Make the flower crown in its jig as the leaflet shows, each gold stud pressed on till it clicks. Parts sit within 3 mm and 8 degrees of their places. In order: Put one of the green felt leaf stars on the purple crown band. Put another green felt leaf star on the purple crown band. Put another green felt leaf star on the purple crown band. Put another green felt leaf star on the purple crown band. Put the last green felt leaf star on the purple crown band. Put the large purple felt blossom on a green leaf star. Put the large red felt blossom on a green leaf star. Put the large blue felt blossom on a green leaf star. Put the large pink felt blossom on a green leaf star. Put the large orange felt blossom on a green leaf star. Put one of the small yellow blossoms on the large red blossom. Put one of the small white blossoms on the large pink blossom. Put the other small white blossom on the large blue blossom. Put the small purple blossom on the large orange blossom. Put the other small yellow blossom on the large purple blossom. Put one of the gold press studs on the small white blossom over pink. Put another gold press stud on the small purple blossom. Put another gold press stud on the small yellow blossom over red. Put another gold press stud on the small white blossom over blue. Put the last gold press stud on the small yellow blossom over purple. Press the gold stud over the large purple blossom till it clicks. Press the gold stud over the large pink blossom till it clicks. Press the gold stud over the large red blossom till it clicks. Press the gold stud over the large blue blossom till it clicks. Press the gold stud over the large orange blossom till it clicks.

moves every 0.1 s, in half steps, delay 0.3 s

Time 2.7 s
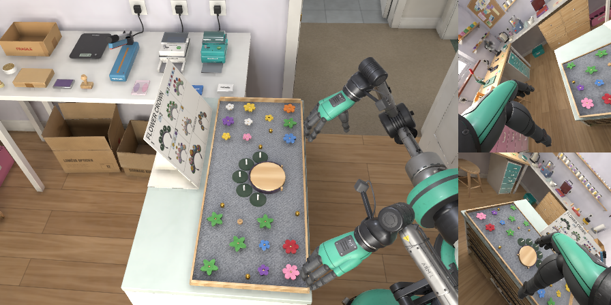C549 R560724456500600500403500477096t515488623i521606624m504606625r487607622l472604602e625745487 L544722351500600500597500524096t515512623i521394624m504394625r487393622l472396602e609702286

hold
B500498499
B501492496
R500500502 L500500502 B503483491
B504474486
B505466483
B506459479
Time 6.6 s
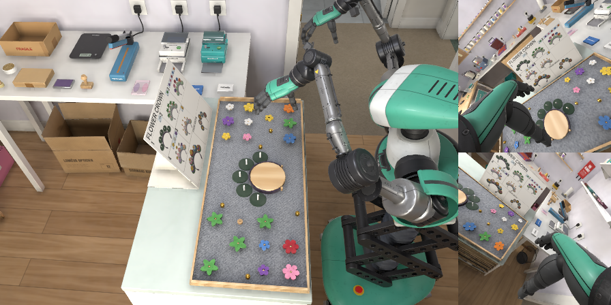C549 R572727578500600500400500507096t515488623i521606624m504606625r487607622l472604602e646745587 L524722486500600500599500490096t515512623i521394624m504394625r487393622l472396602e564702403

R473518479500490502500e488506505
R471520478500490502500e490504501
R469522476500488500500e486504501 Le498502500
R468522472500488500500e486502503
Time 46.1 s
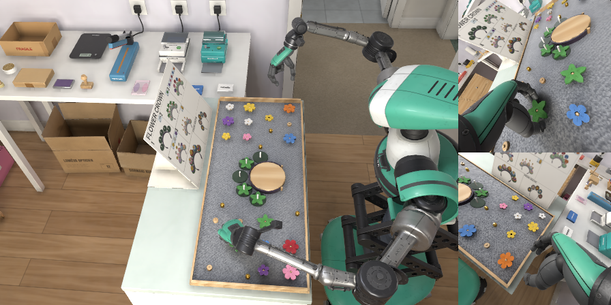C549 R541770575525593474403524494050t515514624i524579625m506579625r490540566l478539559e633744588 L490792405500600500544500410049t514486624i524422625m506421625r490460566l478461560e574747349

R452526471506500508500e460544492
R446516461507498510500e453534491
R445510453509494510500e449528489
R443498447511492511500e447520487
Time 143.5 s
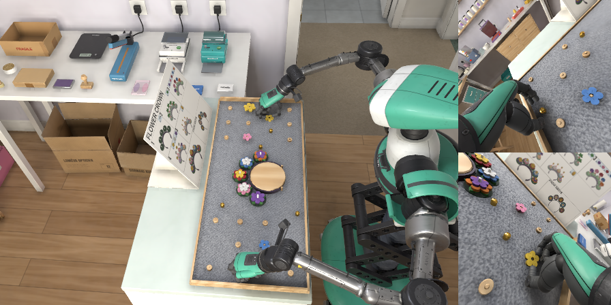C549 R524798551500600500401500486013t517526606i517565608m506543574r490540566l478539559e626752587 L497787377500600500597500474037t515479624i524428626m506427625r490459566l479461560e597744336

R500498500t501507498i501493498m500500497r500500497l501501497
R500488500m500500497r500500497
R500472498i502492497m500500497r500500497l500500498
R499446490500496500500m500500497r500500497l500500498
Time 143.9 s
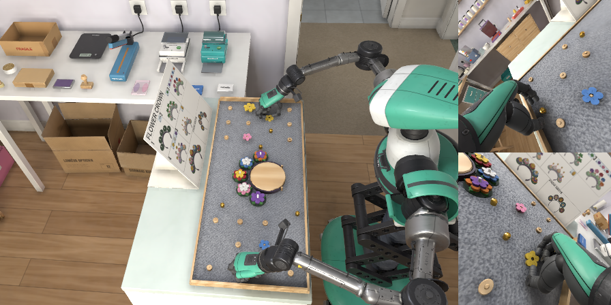C549 R524798551500600500401500486012t517527606i518565607m506543571r490540563l479539557e626752587 L497787377500600500597500474037t515479624i524428626m506427625r490459566l479461560e597744336

R497424476500492500500
R491422450502490500500m500500497r500501497l500501498
R486436425502490500500
R483462405500490500500m500500497l500501498
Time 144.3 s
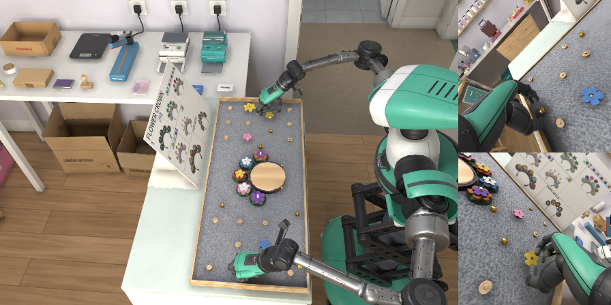C549 R524790550500600500401500484011t518528607i518565608m506544567r490540559l479540554e625752587 L497787377500600500597500474037t515479624i524428626m506427625r490459566l479461560e597744336

R482484395500490500500m500501498r499501499
R482496391500490500500
R482498391500490500500e418518458
R482500391500490500500m500501499r500502499l500501499e419514452
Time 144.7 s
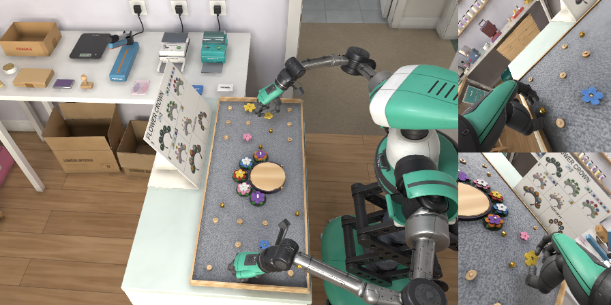C549 R521779533500600500403500477011t518528607i519565608m506544564r490541557l478541552e613756584 L497787377500600500597500474037t515479624i524428626m506427625r490459566l479461560e597744336

R482500391500490500500e421512446
R482500391500490500500e425510442
R482500393500490500500
R482498393500490502500
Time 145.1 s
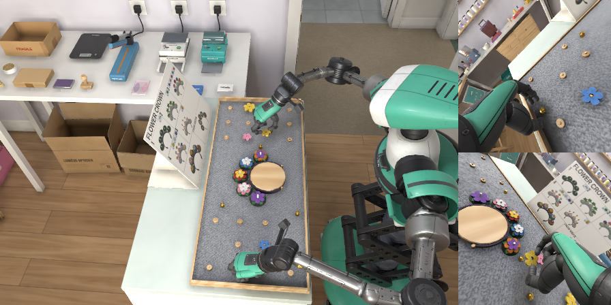C549 R517779509500600500405501470012t518528607i519565608m506545563r490543556l478542551e595761576 L497787377500600499597500474037t515479624i524428626m506427625r490459566l479461560e597744336

R482498391500490502500
R482500391500490500500
R482500393500490500500
R482502395498490502500
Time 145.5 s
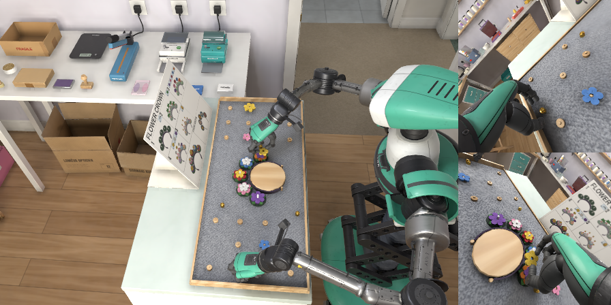C549 R512779486500600501407501463012t518528607i519565608m506545562r490543556l478542550e580763562 L497787377500600499597499474037t515479624i524428626m506427625r490459566l479461560e597744336

R483506401498492502500e464490428
R485518415498492502500
R488528433500494502500
R494538458498496500500
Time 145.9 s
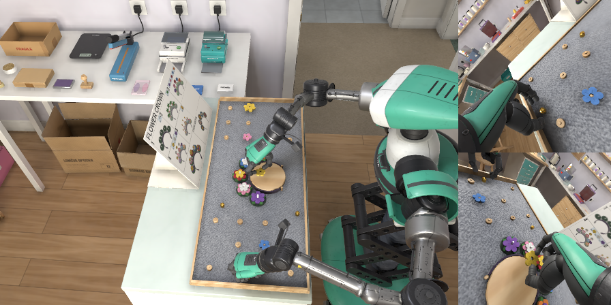C549 R508780463501600500410501457012t518528607i519565608m506545562r490543556l478542550e568762545 L497787377500600500597500474037t515479624i524428626m506427625r490459566l479461560e597744336

R497538478498496500500
R498530492
R500520498
R500510502
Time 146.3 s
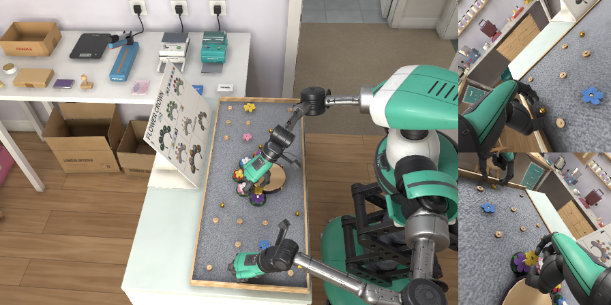C549 R506786451501600500412501453012t518528607i519565608m506545562r490543556l478542550e564763534 L497787376500600500597500474037t515479624i524428626m506427625r490459566l479461560e597744336

hold
hold
hold
hold
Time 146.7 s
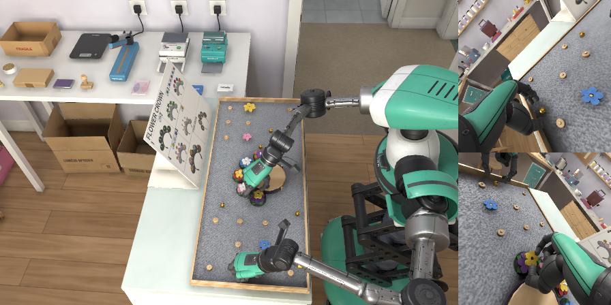C549 R505790450500600500412500452012t518528607i519565608m506545562r490543556l478542550e565765534 L497787377500600500597500474037t515479624i524428626m506427625r490459566l479461560e597744336

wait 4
R500500502 L500500500
R500500504 L500506502
L498510502
R500500504 L498510502
R500502504 L500510500
R502504502 L502510500
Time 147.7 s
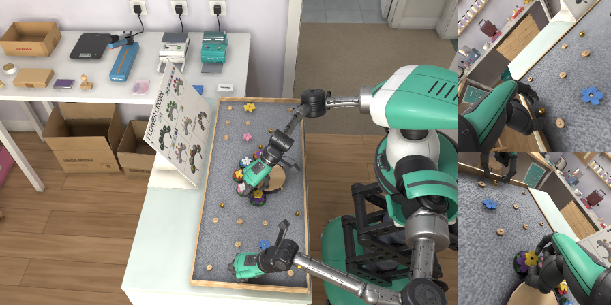C549 R505790451500600500412500452012t518528607i519565608m506545562r490543556l478542550e565765534 L497788377500600500597499474037t515479624i524428626m506427625r490459566l479461560e597744336

R502504500 L502510500
R500504500 L500510500
R500506500 L500510500
R500508500 L500510500
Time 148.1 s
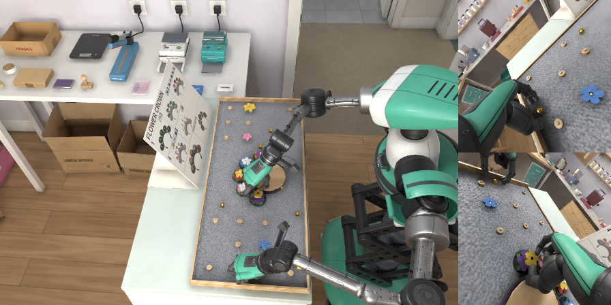C549 R506791451500600500412500452012t518528607i519565608m506545562r490543556l478542550e565766535 L497790377500600500597500474037t515479624i524428626m506427625r490459566l479461560e597745336

R500508500500498500500 L500508500
R500506500
R502506500500496500500
R502508500
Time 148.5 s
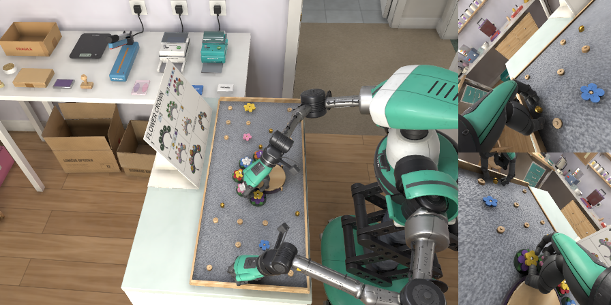C549 R505792451500600500412500452012t518528607i519565608m506545562r490543556l478542550e565766535 L497792377500600500597500474037t515479624i524428626m506427625r490459566l479461560e597745336

R500506500500498500500
hold
hold
R502500500t500505498i500493497 Lt500498500i500504500m500502500
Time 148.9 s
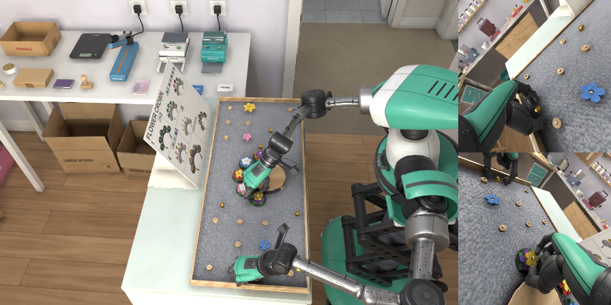C549 R505794451501600500413501450012t518528607i519565608m506545562r490543556l478542550e566767535 L497793377500600500597500474037t515479624i524428626m506427625r490459566l479461560e597745336

Rt500502499i500497499 Lt500495500i500506500m500505500
Rt500499500i500501500 Lt500495500i500506500
Lt500495500i500507500m501505500
Rt500497500i501502500 Lt500496500i500506500m501505500
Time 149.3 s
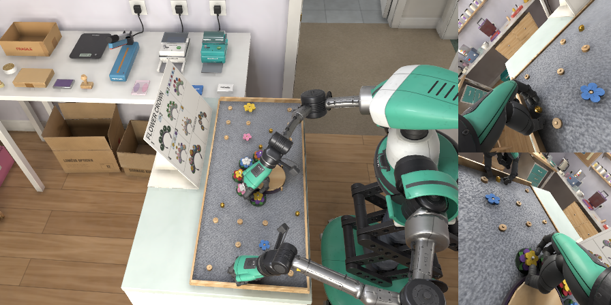C549 R505794451500600500413501450012t518528607i518565608m506545562r490543556l478542550e566767535 L497792377500600500597500474034t515478624i524430626m506428625r490459566l479461560e597745336

Ri500503500 Lt500496500i500507499m500505500
Rt499495500i499506500m500500501r500499501l500500501 Lt500496500i500507499m500505500
Rt499497500i499504500m500499505r500498504l500498504 Lt500496500i500506500m500505500
Rm500498507r500499503l501497504 Lt500495500i500504500m500505500
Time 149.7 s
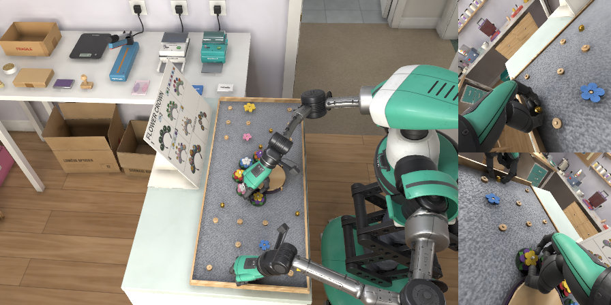C549 R505794451501600500413501450015t518526607i519567608m506545562r490543556l478542550e566767535 L497792377500600500597500474020t515472624i524438626m507435625r490459566l479461560e597745336

Rm500498508r500498506l501499503 Lt500498500i500503500m500505500
Ri499500500m500500506r500499504l501498503 Lt500501500i500500499m500505500
Rm500500504r500500504l501498503 Lm500505500
Rr500500503l501499503 Lm500505500
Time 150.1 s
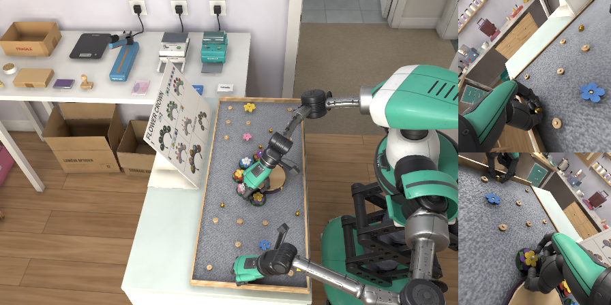C549 R505794451501600500413501450020t517522607i518571608m506544568r490542559l478540554e566767535 L497792377500600500597500474011t515468625i524444626m506441625r490459566l479461560e597745336

Rm500500501 Lt500494499i499502500m500501499
Rm500500501r500500502 Lt501488497i499504499m500501498r500500498l500500498
Rl500501501 Lt500490497i499503499r500500497
R500498500r500500501 Lt501491498i499504499m499503499r500500497l500500497
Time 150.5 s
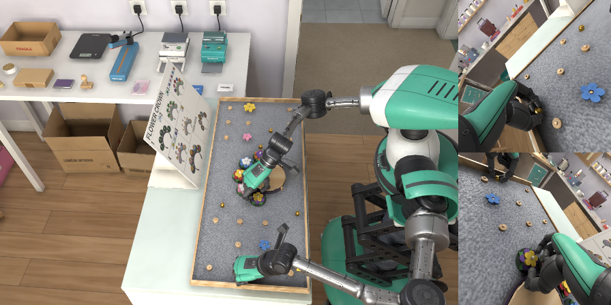C549 R505794451501600500413501450020t517522607i517571608m506543573r490541564l479538558e566767535 L497792377500600500597500474010t515470625i524444625m507446626r490459566l479461560e597745336

R500486500 L502488500t501491498i499505499m499505498r500500497
R502470504l500500501 L502472502i499506498r500500497l501499498
R505448520500504500500 L501450520502502502500t501491497r500500497l501499498
R510432539500508500500e501468526 L500436544500504502500r500500497l501499498
